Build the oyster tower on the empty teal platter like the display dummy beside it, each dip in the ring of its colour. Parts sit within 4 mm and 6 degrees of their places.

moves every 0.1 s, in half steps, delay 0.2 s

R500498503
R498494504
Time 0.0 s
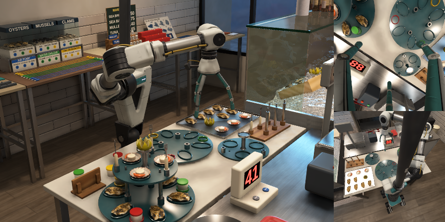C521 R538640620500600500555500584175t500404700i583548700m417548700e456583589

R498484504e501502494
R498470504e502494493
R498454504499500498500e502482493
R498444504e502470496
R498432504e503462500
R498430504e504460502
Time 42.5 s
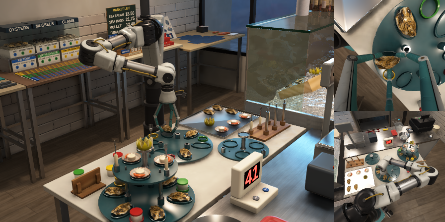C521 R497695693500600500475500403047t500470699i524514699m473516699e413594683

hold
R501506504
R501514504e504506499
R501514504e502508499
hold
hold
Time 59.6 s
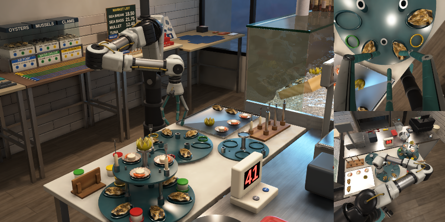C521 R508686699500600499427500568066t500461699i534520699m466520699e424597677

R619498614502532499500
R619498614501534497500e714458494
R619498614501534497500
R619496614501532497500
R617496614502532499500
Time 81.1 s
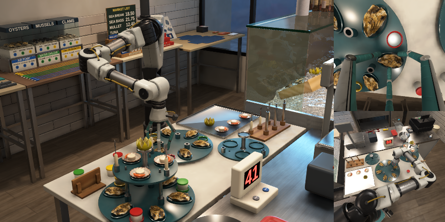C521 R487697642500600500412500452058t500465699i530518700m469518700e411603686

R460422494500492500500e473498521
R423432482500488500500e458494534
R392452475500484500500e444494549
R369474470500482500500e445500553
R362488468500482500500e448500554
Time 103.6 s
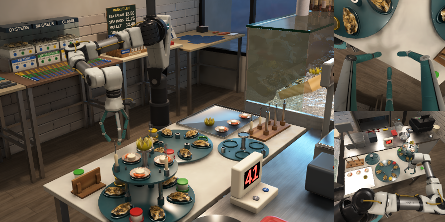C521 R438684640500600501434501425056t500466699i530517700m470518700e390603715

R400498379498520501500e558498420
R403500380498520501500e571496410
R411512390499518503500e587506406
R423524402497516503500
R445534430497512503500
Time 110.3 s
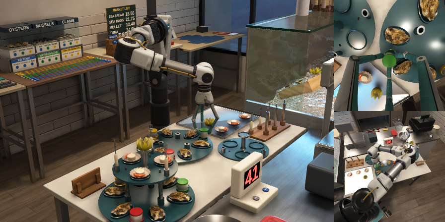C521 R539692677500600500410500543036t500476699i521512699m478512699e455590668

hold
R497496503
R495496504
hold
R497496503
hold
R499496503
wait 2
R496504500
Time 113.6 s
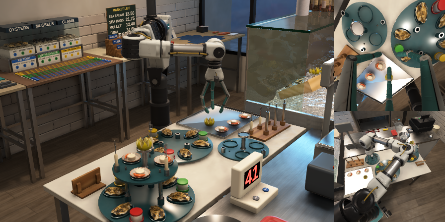C521 R553663679500600500413500550054t500466700i529516699m471517700e465584667

R662488526499514498500
R663496528499514498500
R660498527499514498500
R651502526499512498500
R639508523499510498500e630506563
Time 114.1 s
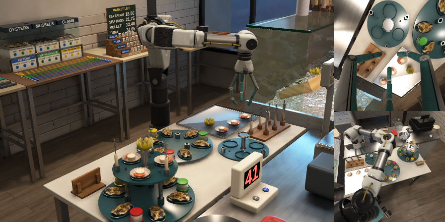C521 R587658684499600500419499558054t500466700i529516699m471517700e500576671

R603520518498508496500
R566528512497506497500
R529524507
hold
R501502502
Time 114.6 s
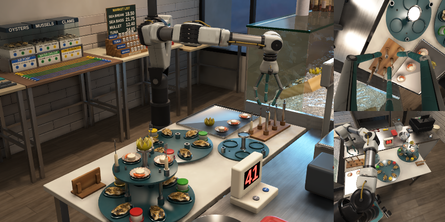C521 R614661688499600500423499564054t500466700i529516699m471517700e525577683

hold
hold
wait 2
R498512505t500506500i495498500m505497500
R501530508t500512500i490495500m510494500
R501562508t500507500i495497500m506497500
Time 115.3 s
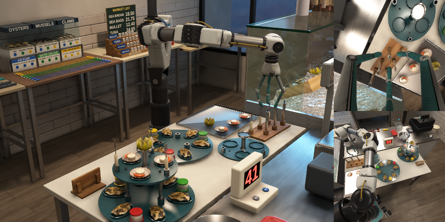C521 R616663688500600500424500565054t500466700i529516699m471517700e527578684

R500584506t500505498i494496498m507496498
R497598503t500503500i499499500m502499500
R497598503t500502500i499499500m502499500
R497582503t500505499i495497499m505497499
R499562503t500501500i499500501m501499500
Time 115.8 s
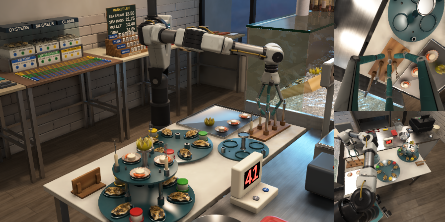C521 R616676689500600500424500565031t500478699i519511698m482511699e528584684

R499536503t500501500i499500500m502499500
Rt500498501i501501501m498501501
hold
hold
hold
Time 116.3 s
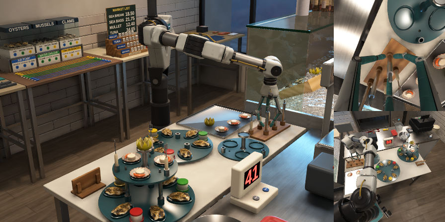C521 R616689689500600500424500565026t500480699i517510699m484509699e530590685

R497496503m501500500
R496496506t500505498i495497498m506497498
Rt500502500i499499500m502499500
Rt500501500i498499500m501499500
Rt500504499i495497499m505497499
Rt500499500i500500501m500500501
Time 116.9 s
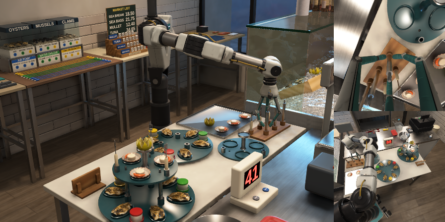C521 R616689689500600500424500564022t500482699i516509699m486508699e530590685

Rt500503499i496498499m504498499
Rt500499501i502501501m497502501
Rt500502501i497498501m503498501
Rt500502501
Rt500504500i496498500m504497500
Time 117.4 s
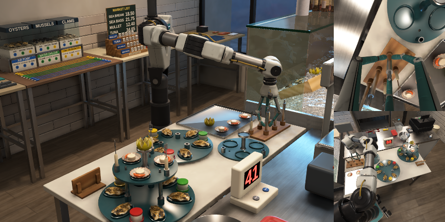C521 R616689689500600500424500565018t500484699i513508699m487508699e530590685

Rt500505500i497498499
Rt500502499i495497498m505497498
Rt500505498i490494496m511494496
Rt500509496i486492494m515491493
Rm514492494
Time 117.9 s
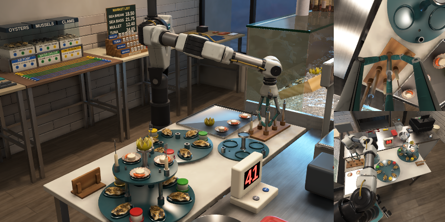C521 R616689689500600500424500565011t500487699i510506699m490506700e530590685

Ri487493495
hold
R499486503
R499468503
R499442503
R497416503
R490392502t500509497i486492494m514492494
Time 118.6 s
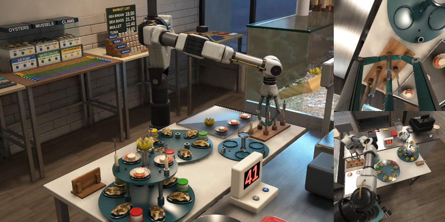C521 R616688689500600500424500565009t500488698i509505699m491505699e529590685

R478368500t500511496i484491493m516491493e472440485
R449370493t500512495i483490492m518490492e447438472
R409392484t500513495i482489492m519490492e410446455
R373426475
R351456469
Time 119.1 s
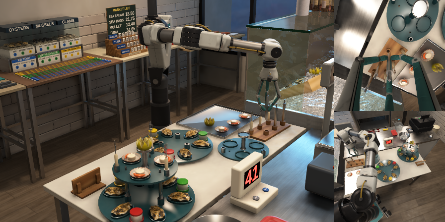C521 R613666688500600499424501565009t500489698i509505699m491505699e524579682

R342476468
R340488469
R343494470
R343496470
R343496470
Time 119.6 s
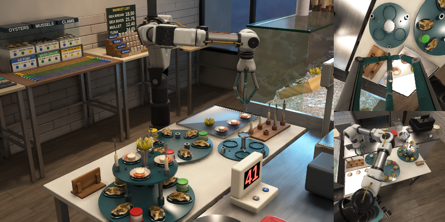C521 R583656681501600499424501565008t500489698i509505699m492505699e494576670

R340498469
R340496469501500502500
R340496469
R343498470
R343502470e356572549
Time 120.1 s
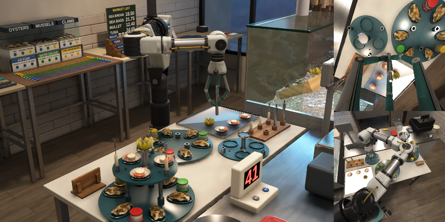C521 R549656674501600499424501565008t500489698i509505699m492505699e460585667

R343508470e358578561
R344516469e363578572
R347532470e369554580
R351548470e378538587
R368566474
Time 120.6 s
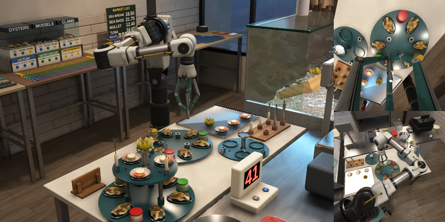C521 R516658666501600500424501565008t500489698i509505699m492505699e428600678

R392584480
R426590487e446518553
R458580493t500512496i481490492m518489492e470516532
R484556498
R496528502
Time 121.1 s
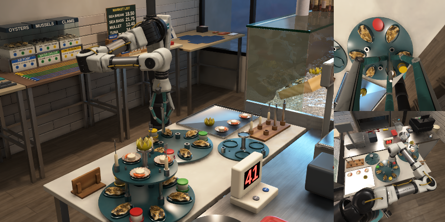C521 R490673661500600500424500565008t500489698i509505699m492505699e407606694

hold
hold
hold
hold
hold
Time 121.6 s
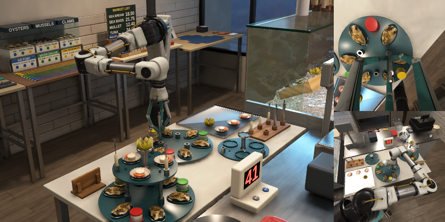C521 R487680660500600500424500565008t500489698i509505699m491505699e405607696

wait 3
R501498502
hold
R501502502
R503506501
R503508501
R503506503
R502504504
R502502504
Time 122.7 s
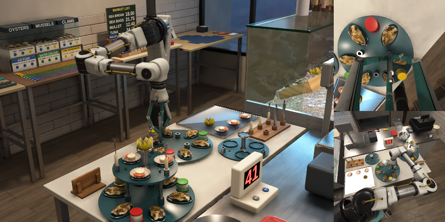C521 R488682660500600500424500565008t500489698i509505699m491505699e406607696

R501502502
R501502502
R501504502
R501504502
R499508503
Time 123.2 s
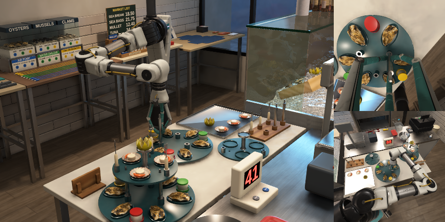C521 R488683660500600500424500565008t500489698i509505699m491505699e406607696

R501496502
hold
Ri482488491m519489491
hold
hold
